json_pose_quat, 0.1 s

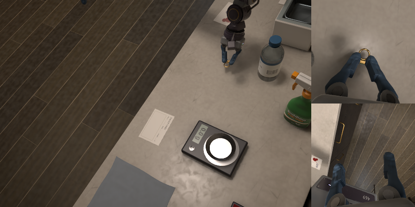R 308 12 330, 2 12 -99, 61 -79 -8, 72. L 189 438 60, 44 1 -90, 3 -100 0, 10. Base. Camera 793 718 926, -32 -42 -85, -53 82 -21
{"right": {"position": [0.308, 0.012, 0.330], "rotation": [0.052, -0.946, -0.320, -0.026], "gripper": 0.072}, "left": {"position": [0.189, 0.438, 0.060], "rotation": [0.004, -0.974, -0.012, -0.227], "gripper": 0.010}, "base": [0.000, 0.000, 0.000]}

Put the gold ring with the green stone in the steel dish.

{"left": {"position": [0.194, 0.440, 0.062], "rotation": [0.005, -0.974, -0.019, -0.227], "gripper": 0.000}}
